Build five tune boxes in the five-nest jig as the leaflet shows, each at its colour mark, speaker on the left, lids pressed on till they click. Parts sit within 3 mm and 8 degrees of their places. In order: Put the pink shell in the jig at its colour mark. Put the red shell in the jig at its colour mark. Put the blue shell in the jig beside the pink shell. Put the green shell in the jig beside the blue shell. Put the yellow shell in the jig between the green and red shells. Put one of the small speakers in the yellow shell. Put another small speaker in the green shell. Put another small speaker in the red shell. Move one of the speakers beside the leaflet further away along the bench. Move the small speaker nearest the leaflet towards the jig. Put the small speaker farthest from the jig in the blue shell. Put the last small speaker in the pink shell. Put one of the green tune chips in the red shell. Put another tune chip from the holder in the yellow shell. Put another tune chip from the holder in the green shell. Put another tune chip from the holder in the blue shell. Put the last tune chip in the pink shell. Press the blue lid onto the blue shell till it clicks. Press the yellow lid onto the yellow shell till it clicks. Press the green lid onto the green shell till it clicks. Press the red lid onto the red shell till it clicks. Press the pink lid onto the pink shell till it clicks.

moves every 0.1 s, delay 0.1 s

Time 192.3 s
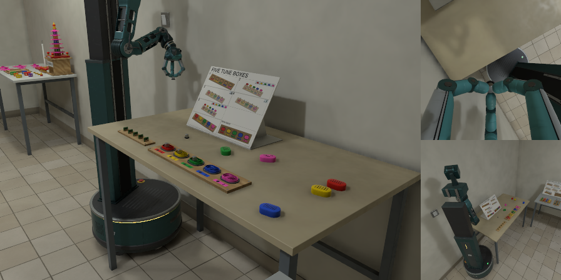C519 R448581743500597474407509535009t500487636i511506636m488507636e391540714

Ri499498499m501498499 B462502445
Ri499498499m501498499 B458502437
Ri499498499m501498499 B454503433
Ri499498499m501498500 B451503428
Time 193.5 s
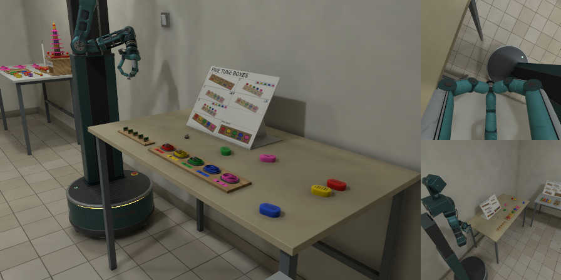C519 R387581747485597480447509584009t500487636i511506636m488507636e326540757

Ri499498499m501498499 B450504428
Ri499498499m501498499 B454504433
R501500500i499498499m501498499 B458503440
Ri499498499m501498499 B462503447
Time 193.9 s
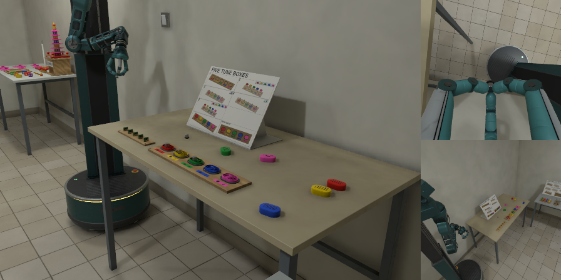C519 R370580756481597483466509594009t500487636i511506636m488507636e312540780

Ri499498499m501498499 B467502454
Ri499498499m501498499 B473502462
R501500499i499498499m501498499 B479501470
Ri499498499m501498499 B485501478
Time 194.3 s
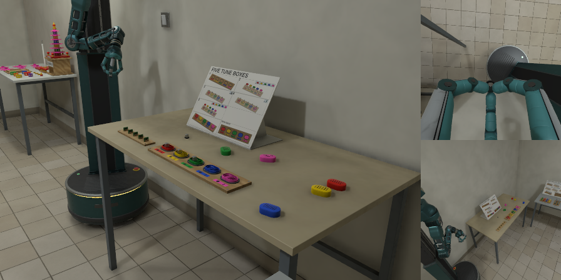C519 R360580765479597486479509597009t500487636i511506636m488507636e305540797

Ri499498499m501498499 B491501487
R501500499i499498499m501498499 B498501493
Ri499498499m501498498 B507501492
Ri499498499m501498498 B518501483
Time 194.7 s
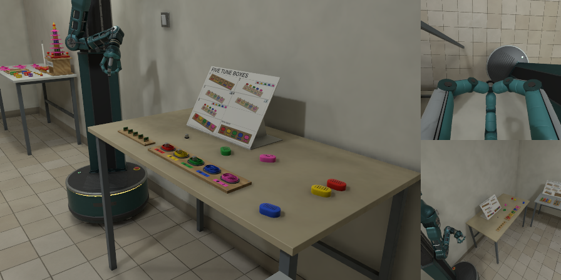C519 R358580767478597486481509598009t500487636i511506636m488507636e304540802

Ri499498499m501498499 B528500470
Ri499498499m501498499 B538499458
R500501496i499498499m501498499 B547498452
Ri499498499m501498499 B555498447
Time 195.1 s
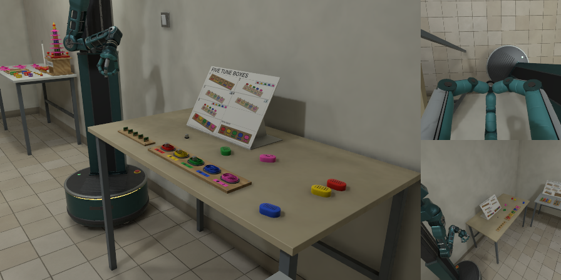C519 R356580752477597488489510599009t500487636i511506636m488507636e305540793

Ri499498499m501498499 B561497442
Ri499498499m501498499 B565496438
R499500499i499498499m501498499 B568495436
Ri499498499m501498499 B569495436
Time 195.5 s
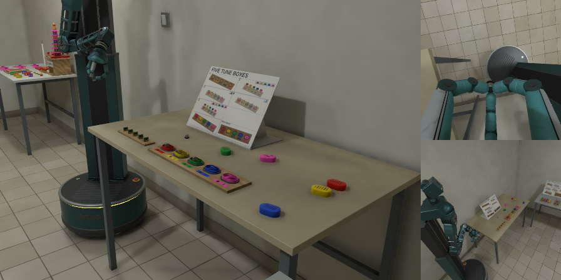C519 R348580721475597492505509599009t500487636i511506636m488507636e304540772

Ri499498499m501498499 B568495439
Ri499498499m501498499 B566495442
Ri499498499m501498499 B561496447
Ri499498499m501498499 B555496454
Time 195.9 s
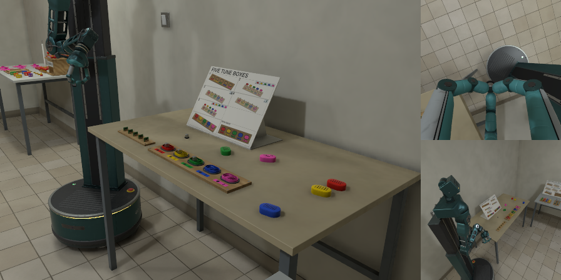C519 R333581690475597497523509597009t500487636i511506636m488507636e298540748

Ri499498499m501498499 B546497462
Ri499498499m501498499 B538497470
Ri499498499m501498499 B528498479
Ri499498499m501498499 B517498488
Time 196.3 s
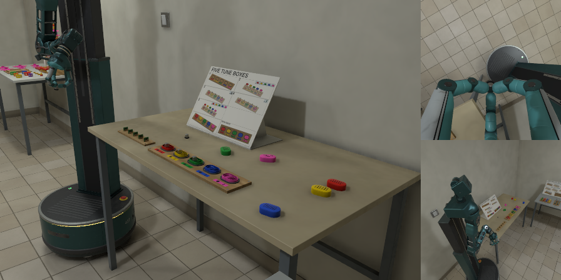C519 R320581672475597500534509594009t500487636i511506636m488507636e292540732

Ri499498499m501498499 B507499497
Ri499498499m501498499
Ri499498499m501498499 B501499499
R501500501i499498499m501498499 B502499496
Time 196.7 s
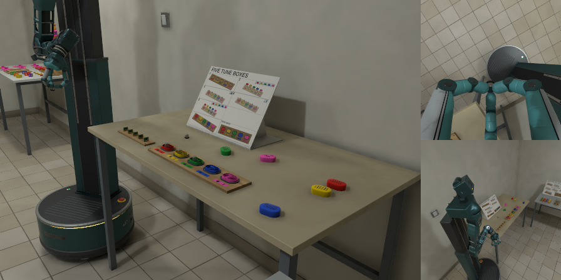C519 R319580669474597500534509593009t500487636i511506636m488507636e290540728

Ri499498499m501498499 B503499495
Ri499498499m501498499 B504499495
Ri499498499m501498499 B505499495
Ri499498499m501498499 B506499495
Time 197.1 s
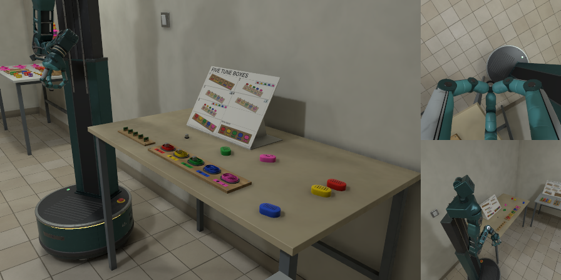C519 R317581668474597500536509593009t500487636i511506636m488507636e290540727

Ri499498499m501498499 B507499495
Ri499498499m501498499 B508499495
Ri499498499m501498499 B508499494
Ri499498499m501498499 B508499494
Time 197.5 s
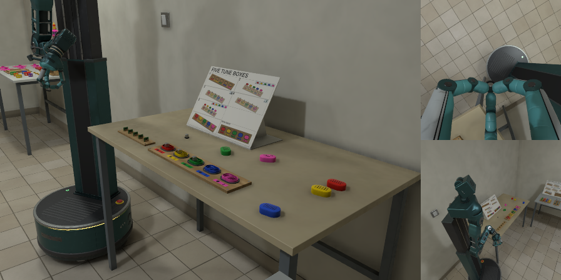C519 R315581665474597501537509592009t500487636i511506636m488507636e289540725

Ri499498499m501498499 B509499493
Ri499498499m501498499 B510499493
Ri499498499m501498499 B510499493
Ri499498499m501498499 B510499493
